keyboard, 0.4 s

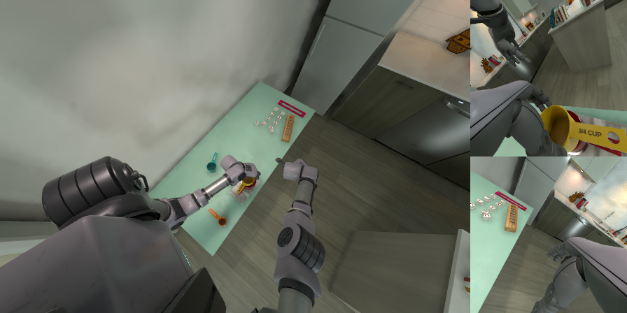R 316 823 282, 0 100 0, 81 0 59, 96, tips 15 -12 123, 26 105 124, 5 106 125, -16 106 122, -40 102 103. L 81 883 254, -1 100 1, -100 -1 -7, 71, tips 15 2 124, 24 -84 125, 5 -85 125, -12 -43 56, -28 -40 51. Base. Camera 1030, 0 92 40, 100 0 0

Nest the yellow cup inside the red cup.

L> d7 f11 w2 e5 x15
